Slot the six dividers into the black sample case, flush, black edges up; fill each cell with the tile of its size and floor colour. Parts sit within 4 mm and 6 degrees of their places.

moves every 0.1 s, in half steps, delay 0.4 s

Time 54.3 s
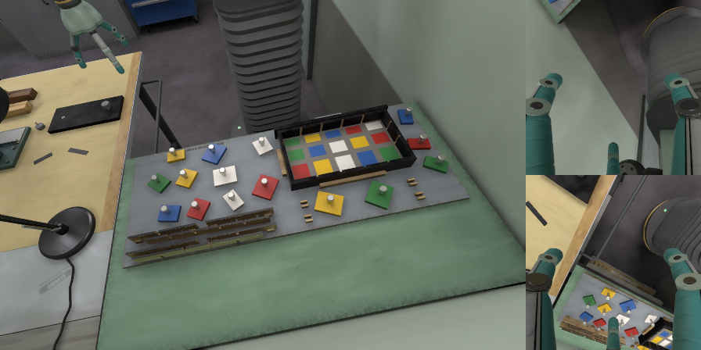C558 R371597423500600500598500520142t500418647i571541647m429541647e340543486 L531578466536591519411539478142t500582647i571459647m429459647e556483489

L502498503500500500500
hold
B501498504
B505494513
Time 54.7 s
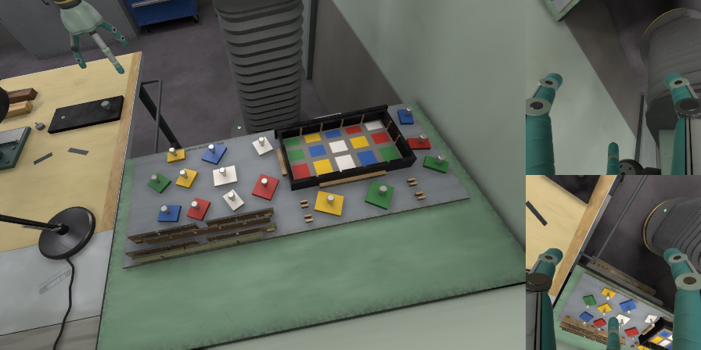C558 R371597422500600500598500520142t500418647i571541647m429541647e340543486 L531578466535592519411539477142t500582647i571459647m429459647e556482490

B511487525
B516481538
B521475550
B526471559
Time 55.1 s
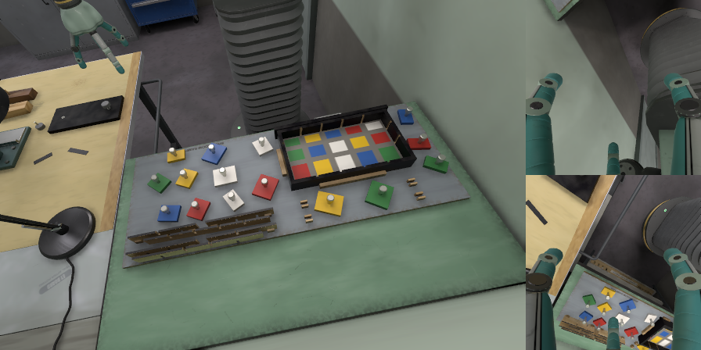C558 R372597420500600500598500522142t500418647i571541647m429541647e340543482 L531578467535592519411539475142t500582647i571459647m429459647e555482490

B529468566
B531466572
B533464576
B533463577
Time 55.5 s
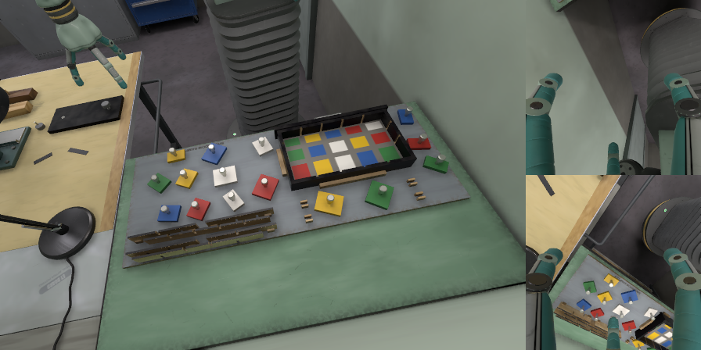C558 R379597395500600500593500536142t500418647i571541647m429541647e340544452 L531578463532592524416539463142t500582647i571459647m429459647e551482490

B532464575
B531466571
B528469564
B524473556
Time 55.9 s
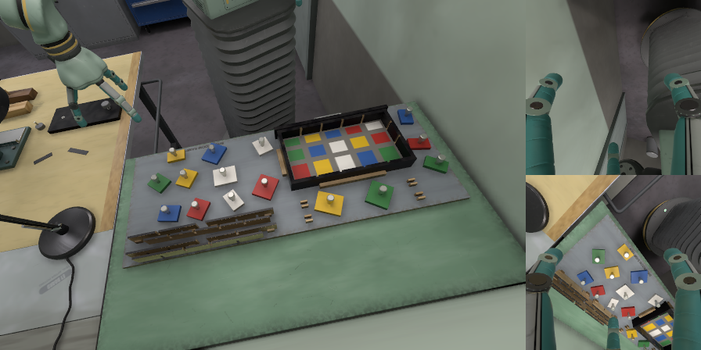C558 R399597358500600500583500555142t500418647i571541647m429541647e347544406 L531578459526592531426539445142t500582647i571459647m429459647e545482490

B520477547
B515483536
B510489523
B504495510
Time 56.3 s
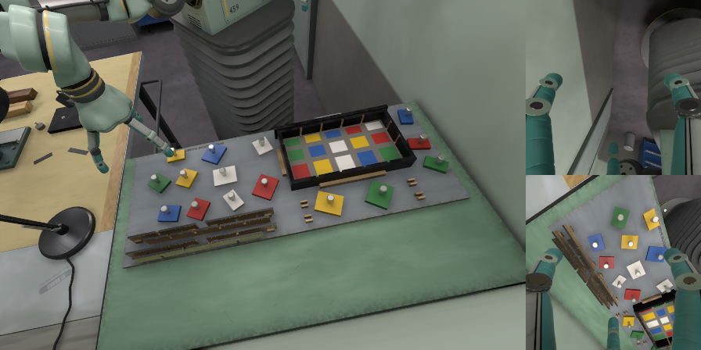C558 R422598330500600501571500571142t500418647i571541647m429541647e362543367 L532578455519592535438539432142t500582647i571459647m429459647e540482489

hold
hold
hold
hold
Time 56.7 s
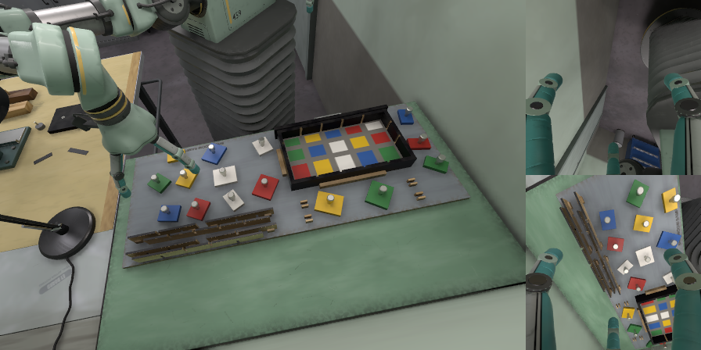C558 R433597321500600501565500576142t500418647i571541647m429541647e370543353 L533578454516592537443539427142t500582647i571459647m429459647e538482488

hold
hold
hold
hold
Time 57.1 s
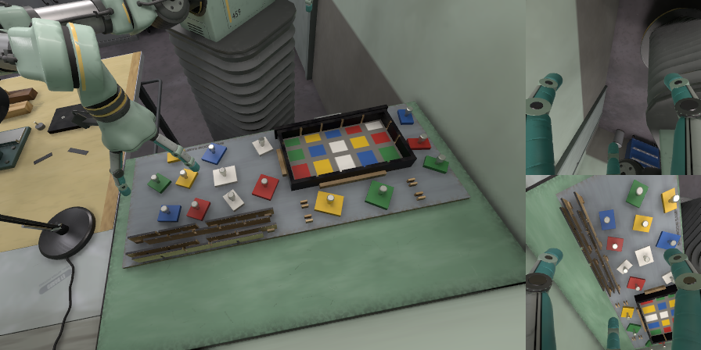C558 R433597322500600500565500576142t500418647i571541647m429541647e370543353 L533578455516592536443539427142t500582647i571459647m429459647e538482488

R499496506 L499498506
hold
R498500501500496500500
R498500501500494500500
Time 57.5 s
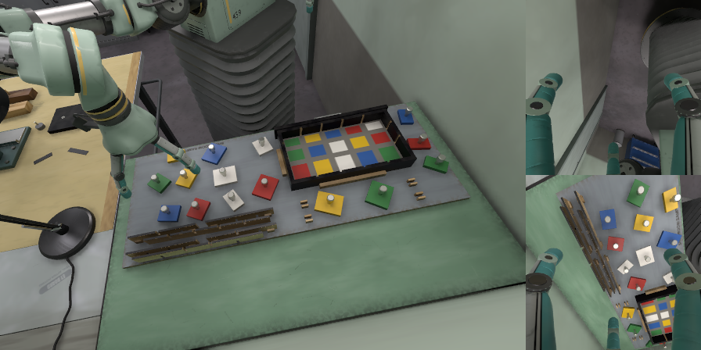C558 R433597321500600500565500576142t500418647i571541647m429541647e370543353 L533578454516592537443539427142t500582647i571459647m429459647e538482488

R498500501500488500500
R497500502500484500500e501508497
R496502501502478499500
R496504501501474497500e496518498
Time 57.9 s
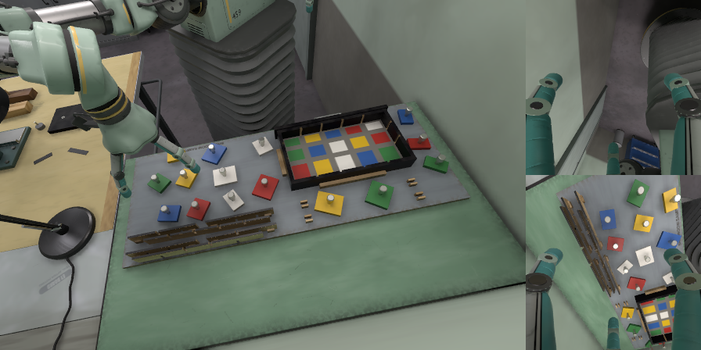C558 R433598321500600500564500577142t500418647i571541647m429541647e370543353 L533578454516592537443539427142t500582647i571459647m429459647e538482488

R496506498501470497500
R496508498499466498500e498516497
R495508496499460498500e498518497
R496510498501456497500e499520496
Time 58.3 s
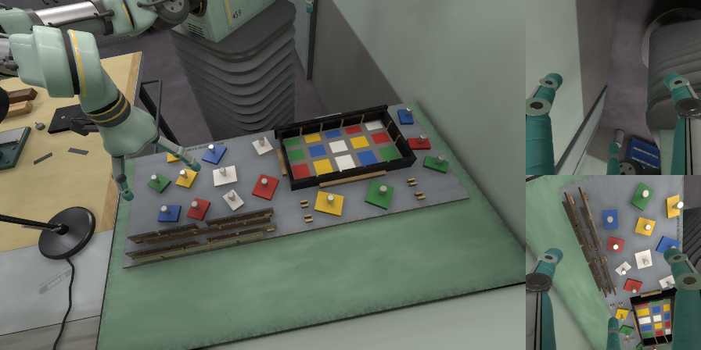C558 R432598321500600501555499584142t500418647i571541647m429541647e370544353 L533578454516592537443539427142t500582647i571459647m429459647e538482488

R496510498501450497500e498520497
R498512497501448497500e499518496
R497512495499444498500e499518496
R497514495498440497500e501522494
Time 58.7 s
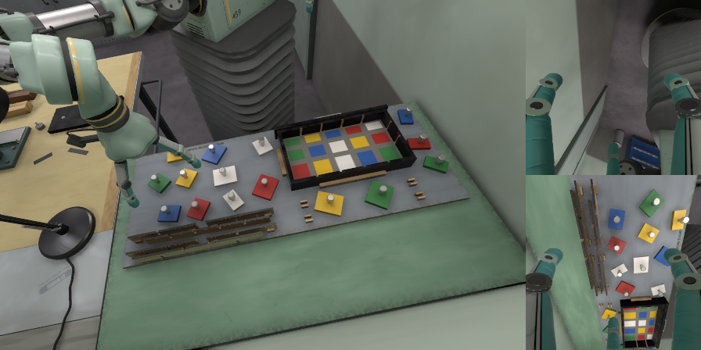C558 R432600320502600501535498594142t500418647i571541647m429541647e369547353 L533578454516592537443539427142t500582647i571459647m429459647e538482488

R498516494499436496500e501524494
R499516496499432496500e503524493
R501516494499428496500e504524492
R501516494498426497500e504522492
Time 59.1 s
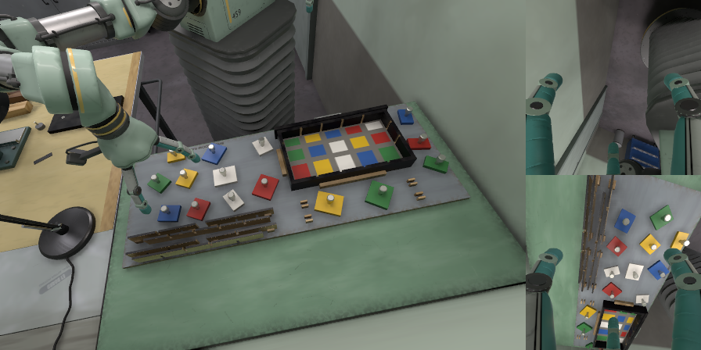C558 R431603319503600502504498600142t500418647i571541647m429541647e369550353 L533578454516592537443539427142t500582647i571459647m429459647e538482488

R503516493498424497500e506524491
R503518493497422495500e506524491
R505518494497420495500e506524491
R505518494497416495500e508524490
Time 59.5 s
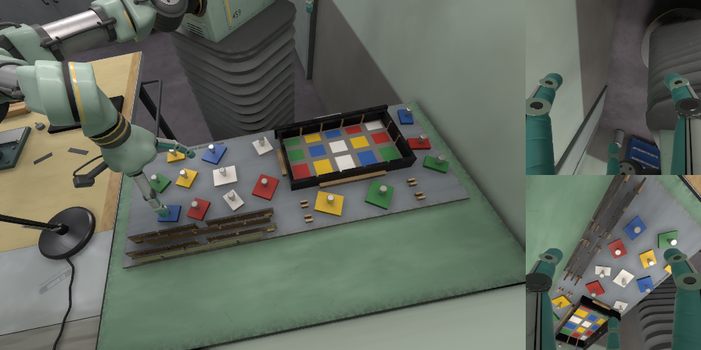C558 R431606317504600503464498593142t500418647i571541647m429541647e369553352 L533578454516592537443539427142t500582647i571459647m429459647e538482488

R508518494497414495500e511522488
R508516494495414496500e511522488
R510516493495414496500e514520488
R510514493495414496500e513518487
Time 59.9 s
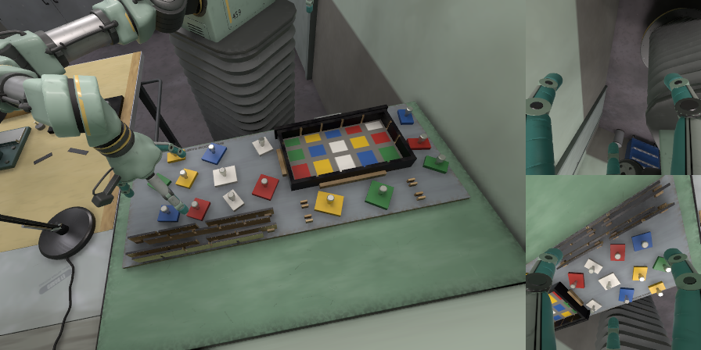C558 R432609316505600504426501567142t500418647i571541647m429541647e370557351 L533578454516592536443539427142t500582647i571459647m429459647e538482488

R512514492495414496500e515516487
R512512492495414496500e514514485
R512512492495414496500e516514484
R512512492496414498500
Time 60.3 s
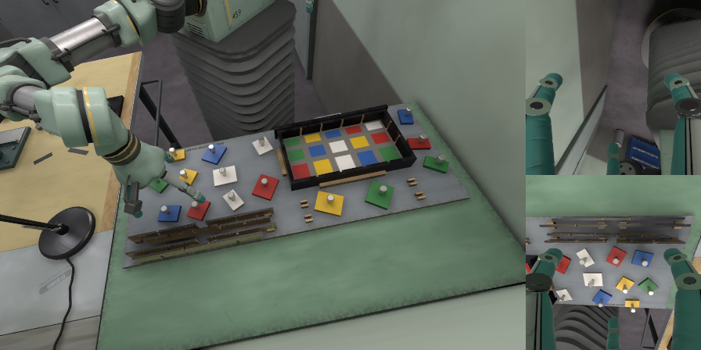C558 R434613314505600505403504523142t500418647i571541647m429541647e371560349 L533578454516592537443539427142t500582647i571459647m429459647e538482488

R512510492494416499500
R513510494494418499500
R513508494494422499500
R513506494494424499500
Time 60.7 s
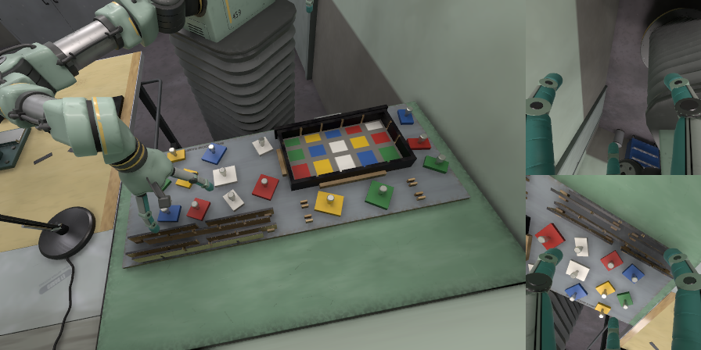C558 R436615312505600505404506473142t500418647i571541647m429541647e374562347 L533578454516592537443539427142t500582647i571459647m429459647e538482488

R512504492494426499500
R513504494494428499500e516506489
R512504492496432501500e516502489 Le503498491
R510502493496436501500e516502489
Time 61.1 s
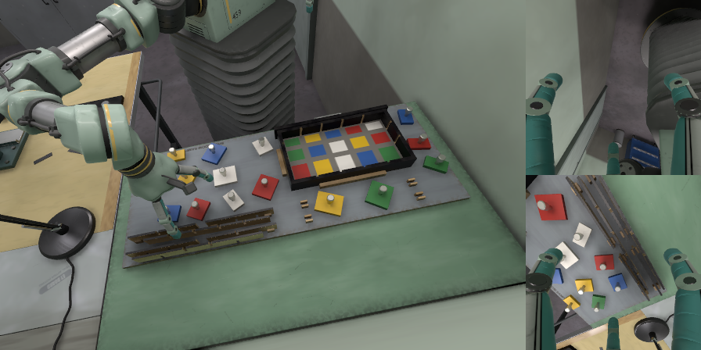C558 R438617310504600504426505433142t500418647i571541647m429541647e376564345 L533578454516592537443539427142t500582647i571459647m429459647e538482488

R510500493496440501500e516500489 Le502504496
R509500496497444499500
R508498494496448501500
R507498495497452502500
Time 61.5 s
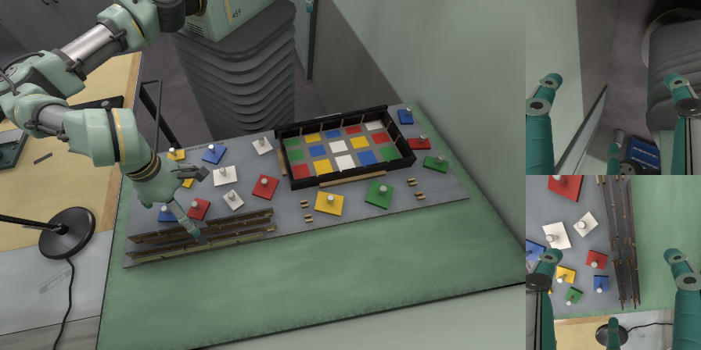C558 R440619309503600502458503409142t500418647i571541647m429541647e378565344 L533578454516592537443539427142t500582647i571459647m429459647e538482487

R507498495497458502500
R505498497498464501500
R505498497498468501500
R504498499498474501500
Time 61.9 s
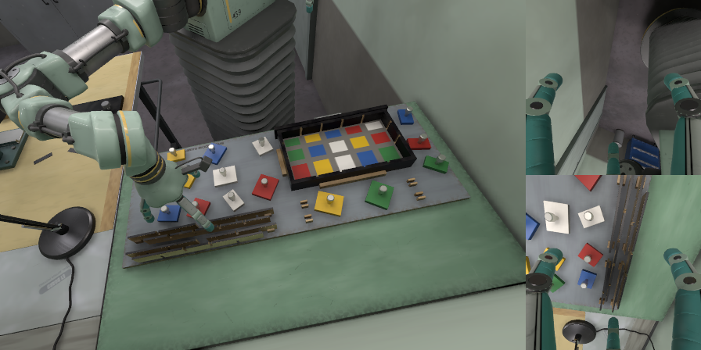C558 R441619307502600501489501401142t500418647i571541647m429541647e380565343 L533578454516592537443539427142t500582647i571459647m429459647e538482488

R504496499498480501500
R503496501498484501500
hold
hold
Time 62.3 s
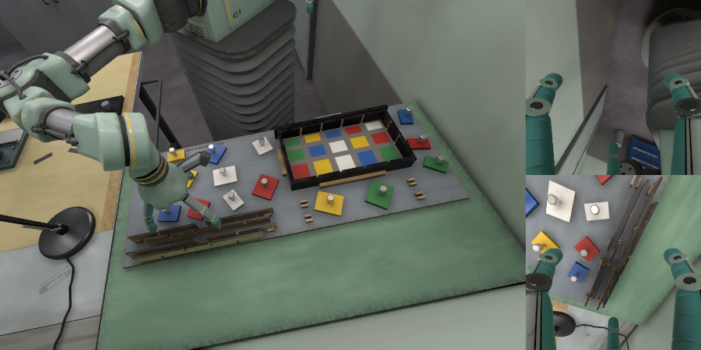C558 R442619306500600501509501400142t500418647i571541647m429541647e381565342 L533578454516592537443539427142t500582647i571459647m429459647e538482488

R499498503500498500500
hold
hold
hold
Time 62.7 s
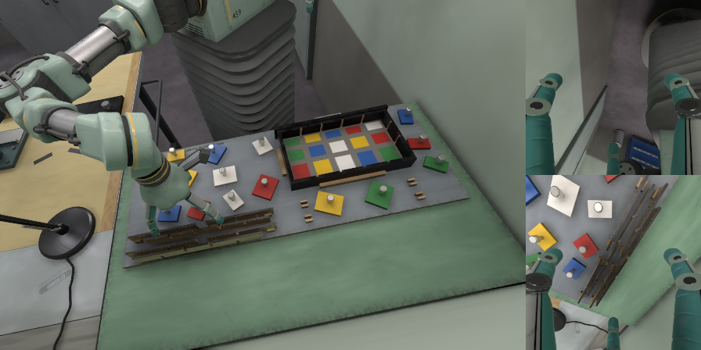C558 R443619306500600500516500401142t500418647i571541647m429541647e382565342 L533578454516592537443539427142t500582647i571459647m429459647e538482488

hold
hold
R499494506
R499492506
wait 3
R499500503t500502500i499499500m501499500
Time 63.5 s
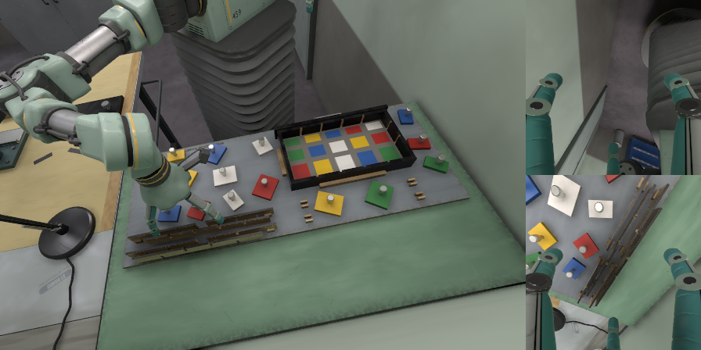C558 R442619306500600500516500401142t500418647i571541647m429541647e382565342 L533578454516592537443539427142t500582647i571459647m429459647e538482488

R499504503t500510500i492495500m508495500
R498508504t500512500i490494500m510494500
R497508502t500510500i491495500m509495500
R497508502t500507499i491495499m509495499
R498508501t500506500i491495500m509495500
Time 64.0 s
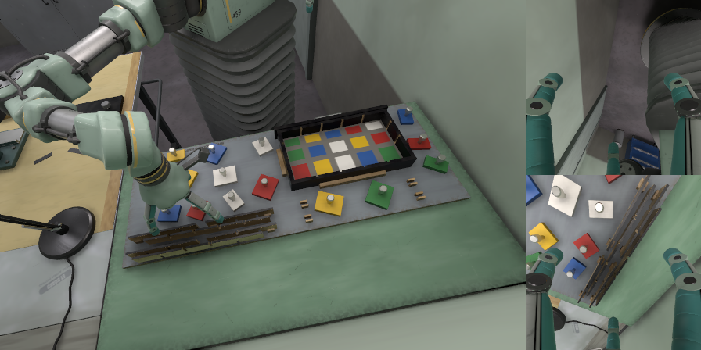C558 R442619306500600500516500401141t500422647i568539647m432539647e382565342 L533578454516592537443539427142t500582647i571459647m429459647e538482488

R499508503t500505500i491495500m509495500
R499510503t500506500i490494500m510494500
R499512503t500507500i490494500m510494500
R497514502t500508500i490494500m510494500
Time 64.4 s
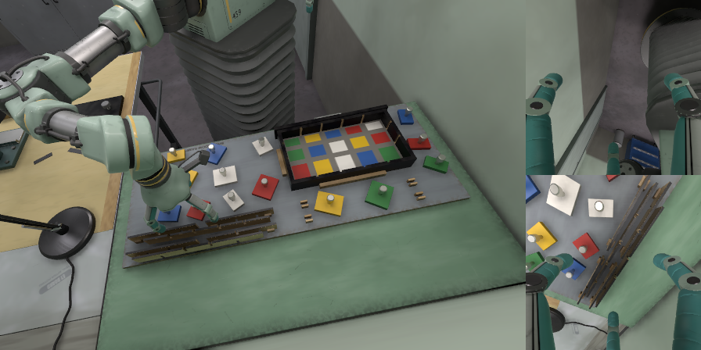C558 R442621306500600500516500401113t500434647i555532647m445532647e381565342 L533578454516592537443539427142t500582647i571459647m429459647e538482488

R497516502t500508500i490494500m510494500
R496518501t500508500i490494500m510494500
R496520501t500508500i489494500m511494500
R496522501t500508500i489494500m511494500
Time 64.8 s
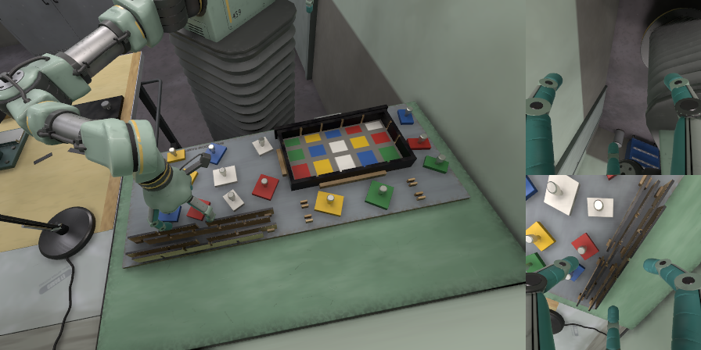C558 R442624306500600500516500401090t500442647i544525647m456525647e381566342 L533578454516592537443539427142t500582647i571459647m429459647e538482488

R497522502t500511500i489494500m511494500
R497522502t500512500i489494500m511494500
R497522502t500512500i489494500m511494500
R497522502t500512500i489494500m511494500
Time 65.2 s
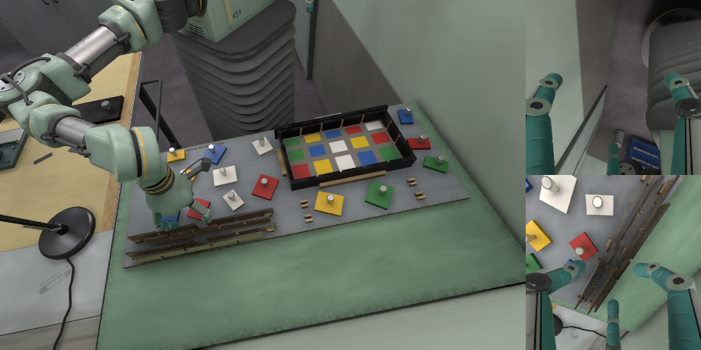C558 R441627306500600500516500401065t500452647i532518647m468518647e381566342 L533578454516592537443539427142t500582647i571459647m429459647e538482488

R497520502t500512500i495497500m505497500
R497522502t500512500i495497500m505497500
R498522501t500513500
R498522501t500506497i490494495m510494495
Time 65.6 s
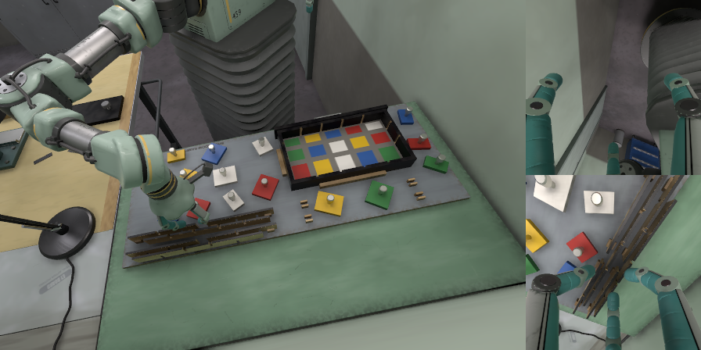C558 R441632305500600500516500401036t500467647i519511647m481511647e381567342 L533578454516592537443539427142t500582647i571459647m429459647e538482488

R498522501t500503499i499499499m501499499
R497522502t500502500
R497522502
R497520502t500502501i502501501m498501501
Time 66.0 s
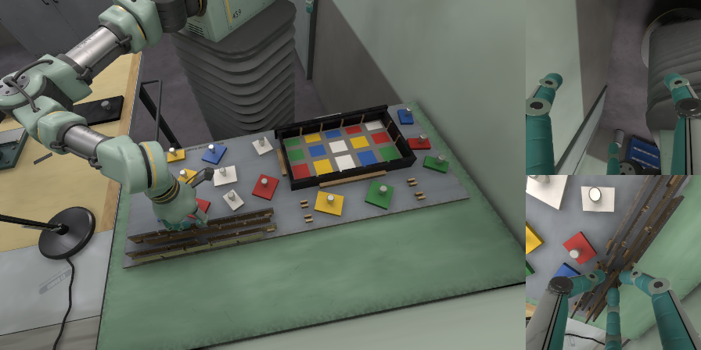C558 R440636305500600500516500401017t500481646i513508646m487508646e381568342 L533578454516592537443539427142t500582647i571459647m429459647e538482488

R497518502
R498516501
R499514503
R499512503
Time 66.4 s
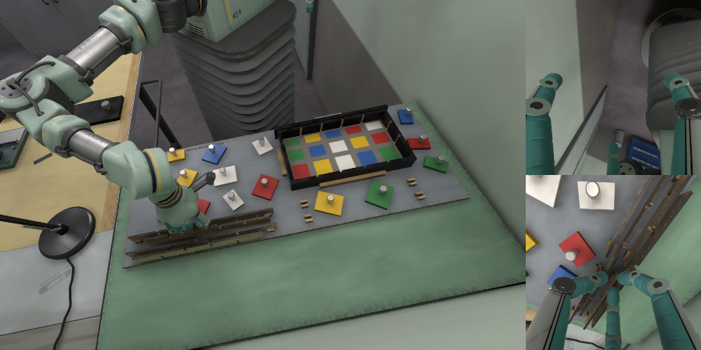C558 R440640305500600500516500401017t500483646i514508646m486508646e381568342 L533578454516592537443539427142t500582647i571459647m429459647e538482488

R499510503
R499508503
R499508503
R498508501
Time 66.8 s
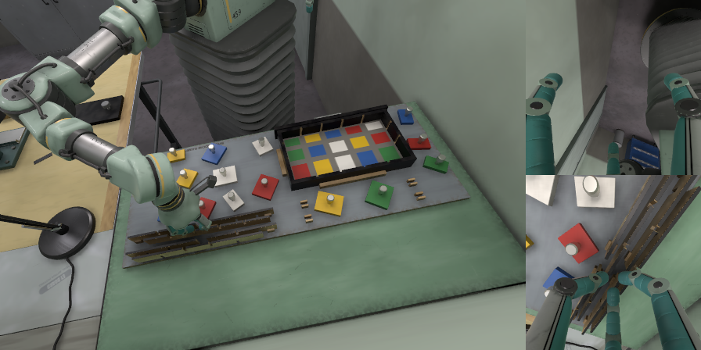C558 R440643305500600500516500401017t500484647i514508646m486508646e381569342 L533578454516592537443539427142t500582647i571459647m429459647e538482488

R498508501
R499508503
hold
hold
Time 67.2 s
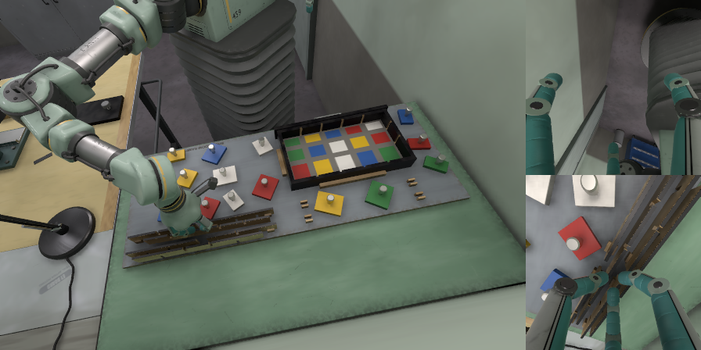C558 R440645305500600500516500401017t500484647i514508646m486508646e382569342 L533578454516592537443539427142t500582647i571459647m429459647e538482488

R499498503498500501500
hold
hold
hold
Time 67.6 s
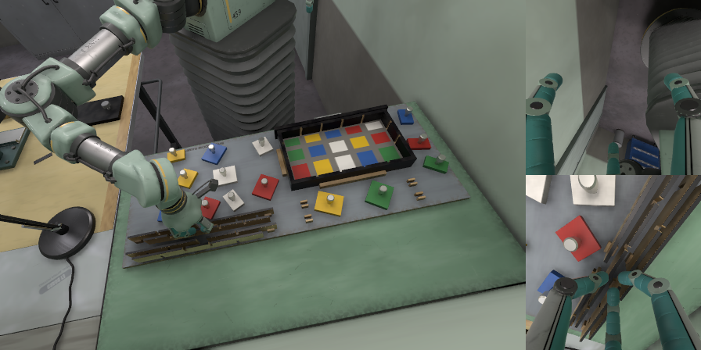C558 R440647305500600500516500401017t500484647i514508646m486508646e382570342 L533578454516592537443539427142t500582647i571459647m429459647e538482488

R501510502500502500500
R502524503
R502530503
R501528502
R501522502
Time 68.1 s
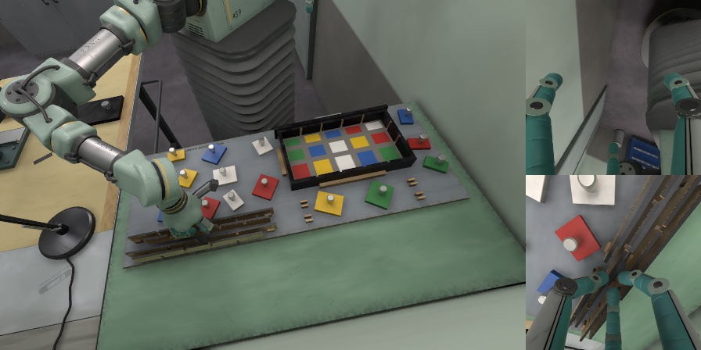C558 R440647305499600500516500401017t500484647i514508646m486508646e382570342 L533578454516592537443539427142t500582647i571459647m429459647e538482488

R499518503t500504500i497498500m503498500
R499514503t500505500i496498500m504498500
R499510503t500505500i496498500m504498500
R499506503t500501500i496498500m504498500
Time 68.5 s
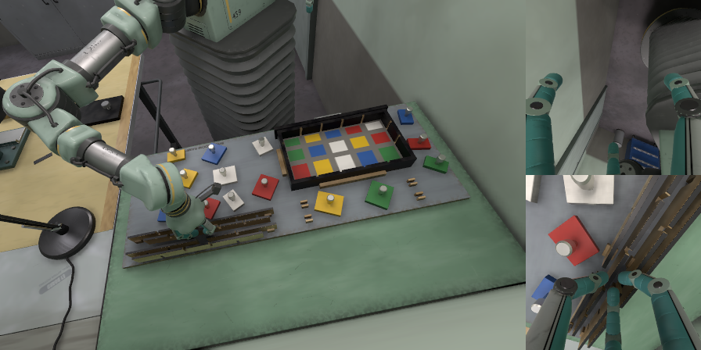C558 R440652305499600500515500401017t500484647i514508646m486508646e383571341 L533578454516592537443539427142t500582647i571459647m429459647e538482488

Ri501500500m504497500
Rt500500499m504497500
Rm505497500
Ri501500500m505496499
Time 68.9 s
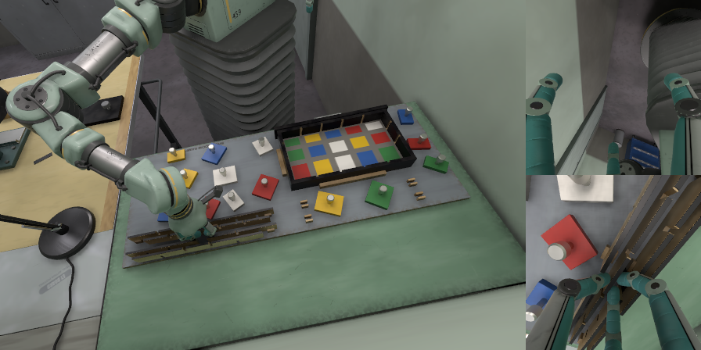C558 R440655305500600500515500401010t500487647i511507647m489507647e384572341 L533578454516592537443539427142t500582647i571459647m429459647e538482488

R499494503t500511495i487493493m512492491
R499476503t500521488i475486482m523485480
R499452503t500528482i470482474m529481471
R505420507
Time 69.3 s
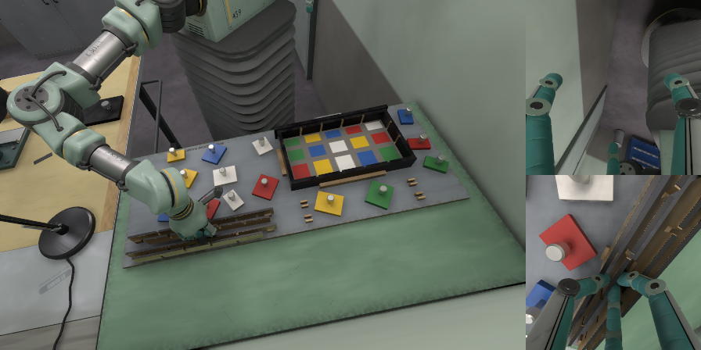C558 R440655305500600500515500401009t500486647i512507647m493506648e384572341 L533578454516592537443539427142t500582647i571459647m429459647e538482488

R513400513t500526483i473484476m527482473
R545414537
R576444562
R600474579
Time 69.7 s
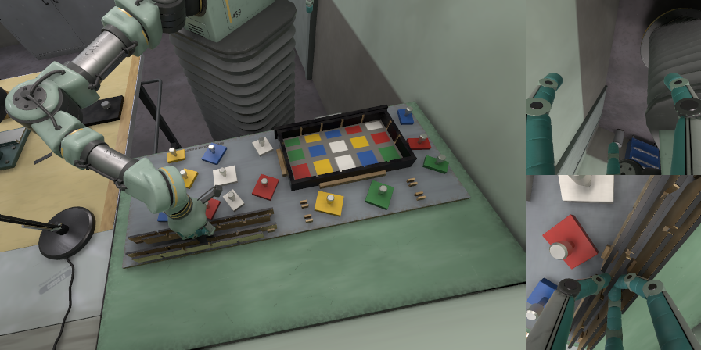C558 R440651305499600500515500401001t500489646i507505644m497504645e383571341 L533578454516592537443539427142t500582647i571459647m429459647e538482488

R609488585
R612494588e580518464
R611496591501500497500e588518466
R611496591e597520468
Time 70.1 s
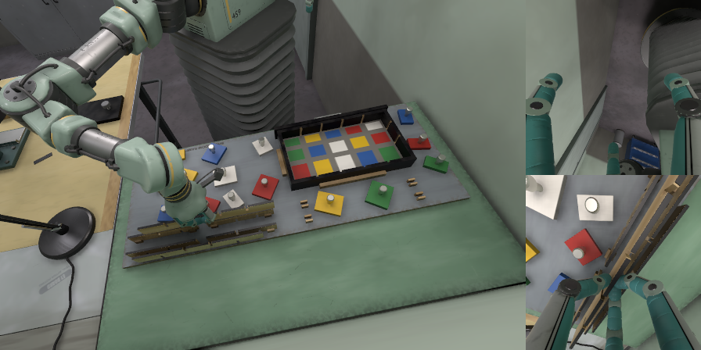C558 R448639311500600500515500401001t500489646i507505644m497505645e386570339 L533578454516592537443539427142t500582647i571459647m429459647e538482488

R611496591e606526471
R612498588e614532475
R612496588
R613498590502498499500
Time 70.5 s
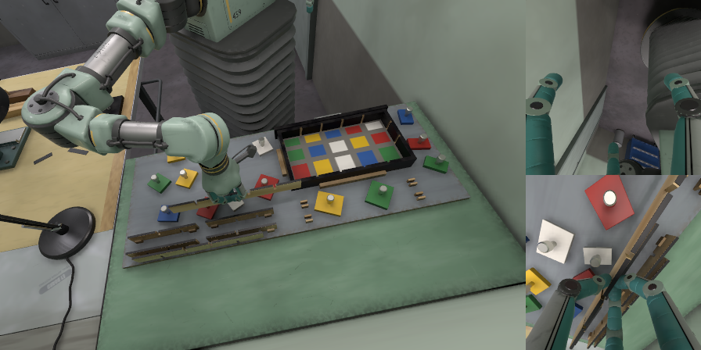C558 R467638325500600500515500401001t500489646i507505644m497505645e399573334 L533578454516592537443539427142t500582647i571459647m429459647e538482488

R613496590
R613496590
R612496588
R611498591
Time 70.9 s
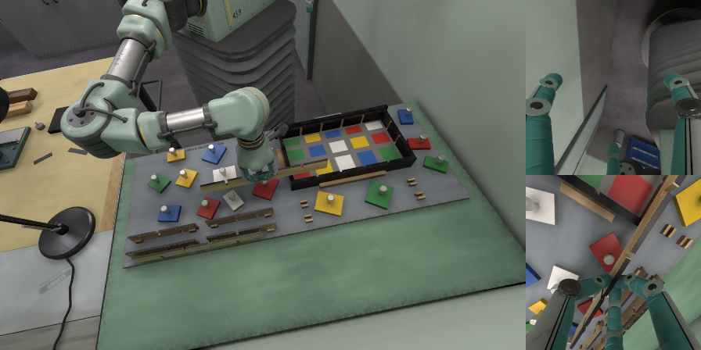C558 R486638339500600500515500401001t500489646i507505644m497505645e419578330 L533578454516592537443539427142t500582647i571459647m429459647e538482488

R611498591
R613496590e641516539
R612496588e633512545
R609500588e630514554
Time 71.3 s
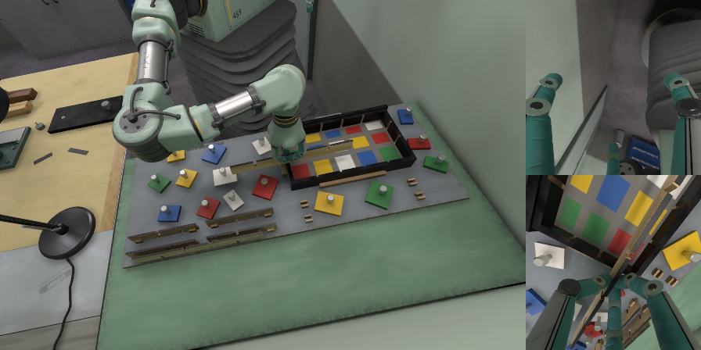C558 R505638354500600500516500401001t500489646i507505644m497505645e442581330 L533578454516592537443539427142t500582647i571459647m429459647e538482487

R603504582499498498500e617512558
R581512568
R557518548
R531516527
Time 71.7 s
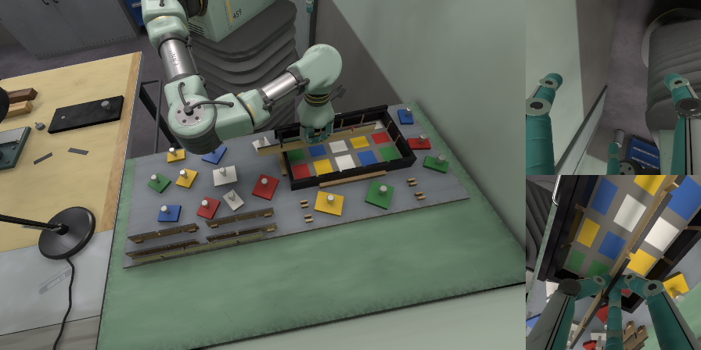C558 R524638368500600500516500401001t500489646i507505644m497505645e465583337 L533578454516592537443539427142t500582647i571459647m429459647e538482487

hold
hold
hold
hold
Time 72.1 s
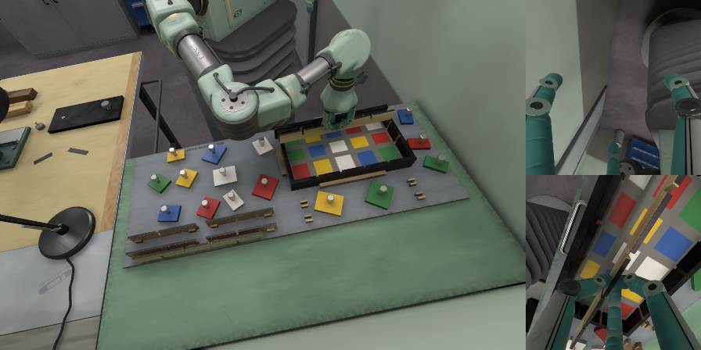C558 R538641379500600500517500401001t500489646i507505644m497505645e477585344 L534578454516592536443539427142t500582647i571459647m429459647e538482487

hold
hold
hold
R497498499
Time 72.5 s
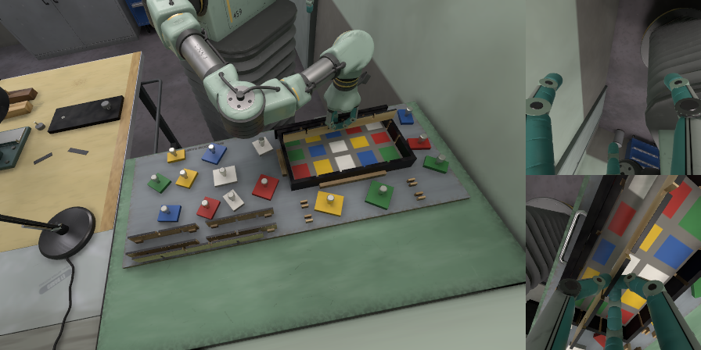C558 R539642379501600500517500401001t500489646i507505644m497505645e478586345 L533578454516592537443539427142t500582647i571459647m429459647e538482488

hold
hold
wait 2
R497500502502502499500
R494506502503506498500
